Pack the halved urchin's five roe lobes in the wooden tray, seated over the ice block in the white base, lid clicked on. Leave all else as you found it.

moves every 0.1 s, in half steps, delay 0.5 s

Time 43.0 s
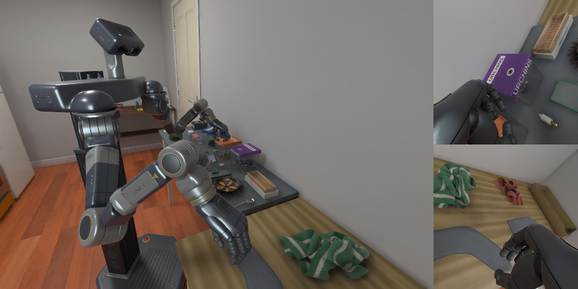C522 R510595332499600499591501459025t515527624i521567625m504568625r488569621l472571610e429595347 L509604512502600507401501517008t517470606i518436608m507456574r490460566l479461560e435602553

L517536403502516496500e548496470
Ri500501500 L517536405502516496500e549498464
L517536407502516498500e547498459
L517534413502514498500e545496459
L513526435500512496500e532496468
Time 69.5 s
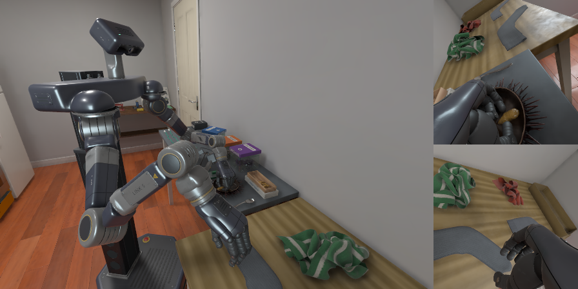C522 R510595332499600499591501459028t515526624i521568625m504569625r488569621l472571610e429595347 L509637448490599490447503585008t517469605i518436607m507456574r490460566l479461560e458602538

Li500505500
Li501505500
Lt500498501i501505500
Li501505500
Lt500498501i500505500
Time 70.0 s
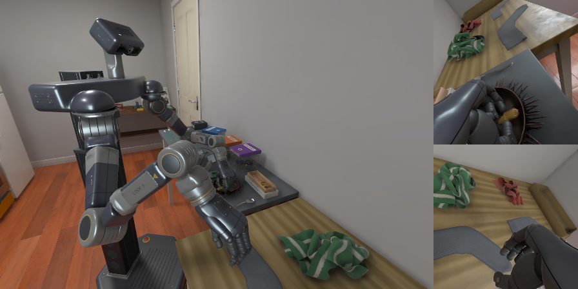C522 R510595332499600499591501459028t515526624i521568625m504569625r488569621l472571610e429595347 L508637448490599490447503585004t518467606i518439608m507456574r490460566l479461560e458602538

Lt500497501i500505500
Lt500497500i501505499
Lt500497500i501505499
Lt500496500i501505498
Lt500500499i500501499
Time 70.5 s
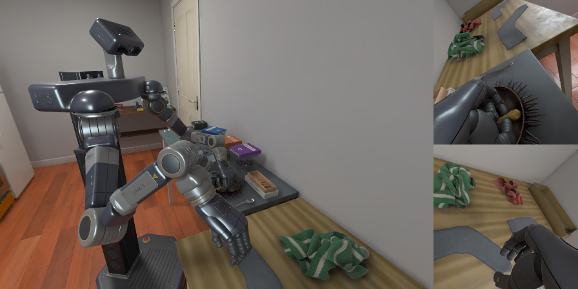C522 R510595332499600499591501459028t515526624i521568625m504569625r488569621l472571610e429595347 L508637448490599490447503585000t518464606i519446608m507456574r490460566l479461560e458602538

Lt500498499i500503498m500500499r500499498l500500498
Lm500500497r500500497
Lr500500497l501500497
Lm500500497r500500497l501499498
Lm500500497r500499498l500499498
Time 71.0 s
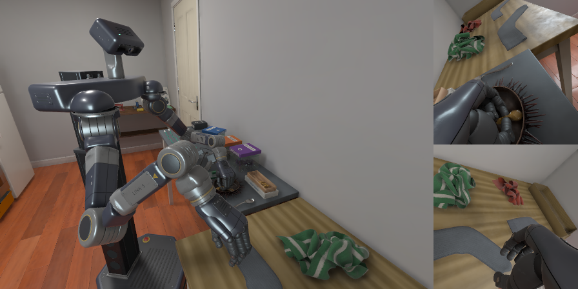C522 R510595332499600499591501459028t515526624i521568625m504569625r488569621l472571610e429595347 L508637448490599490447503585000t517463606i519449608m507456574r490460566l479461560e458602538

Lr500499498
hold
hold
L498498502
L498494502
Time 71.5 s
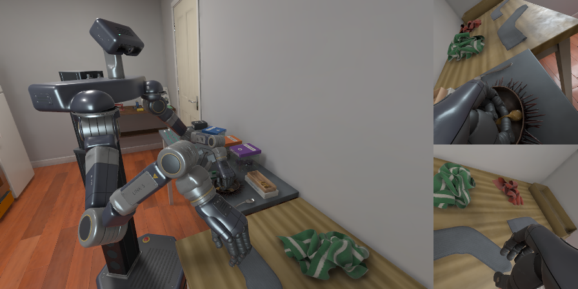C522 R510595332499600499591501459028t515526624i521568625m504569625r488569621l472571610e429595347 L508637448490599490447503585000t517463606i519449607m507456570r490460562l479460556e458603538

L500488502
L500482502
L504474502500502500500e520482505
L516468503
L543462511502504498500
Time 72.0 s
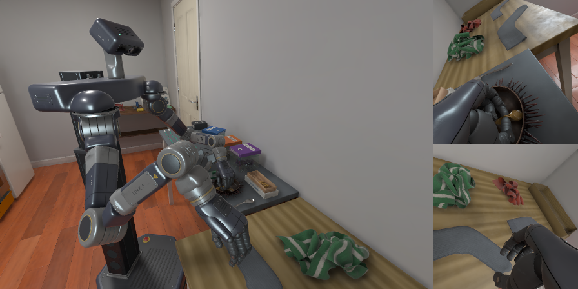C522 R510595332499600499591501459028t515526624i521568625m504569625r488569621l472571610e429595347 L508636448490599490447503585000t517463606i519449607m507456569r490459561l478460555e458602538

L571458519504506496500
L589460523504508494500
L597470523505508492500t501497499
L599480523505510492500e554450478
L599490523505510492500e550452472
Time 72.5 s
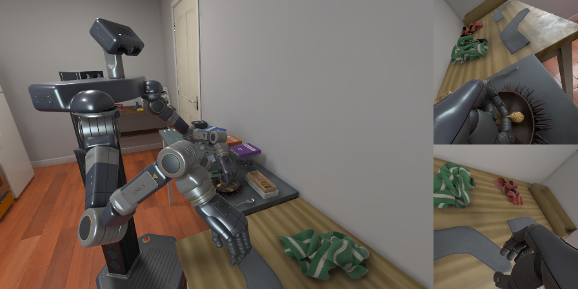C522 R510595332499600499591501459028t515526624i521568625m504569625r488569621l472571610e429595347 L514629449490599492449502586000t517463606i519450607m507456569r490459561l478460555e464597539

L600498526505508492500
L594508525505508492500
L567524519504506494500
L537538511502502496500
L516538507
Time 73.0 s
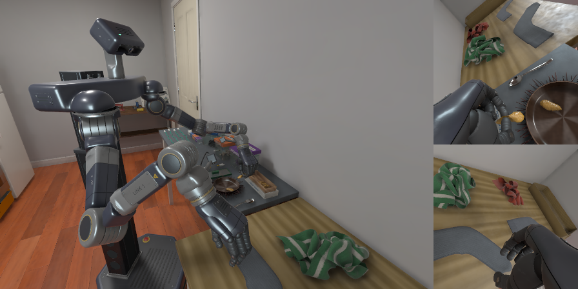C522 R510595332499600499591501459028t515526624i521568625m504569625r488569621l472571610e429595347 L541622455495600497456501590000t517463606i519450607m507456569r490459561l478460555e479584533

L502528504500500498500
L496514502
hold
hold
L498498502
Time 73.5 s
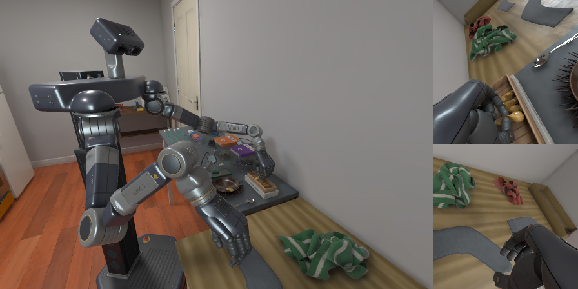C522 R510595332499600499591501459028t515526624i521568625m504569625r488569621l472571610e429595347 L558629459499600500461500592000t517463606i519450607m507456569r490459561l478460555e485580524

L498494502t500500499i500499499m499500501r500500501
L496484502500498500500t500504500i499492500m499501503r500500502l500500502
L492474499500494500500t500507501i498488501m500501504r500501505l500500503
L472464494500478502500i498489501l500500502e492498529
L453460486498460502500t500504500i499494500m500500502r500500502l500500502e481506545
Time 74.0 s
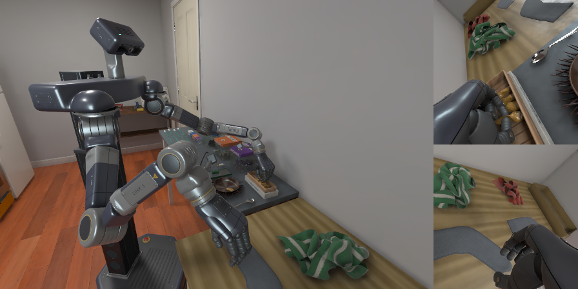C522 R510595332499600499591501459028t515526624i521568625m504569625r488569621l472571610e429595347 L557631459499600500461500592000t517463606i519450607m507456569r490459561l478460555e484581524

L441468484496450504500m500499502r500500501e473514542
L437482481494444504500
L435492479494444504500l501501501
L435496479494444504500
L437502481494444504500
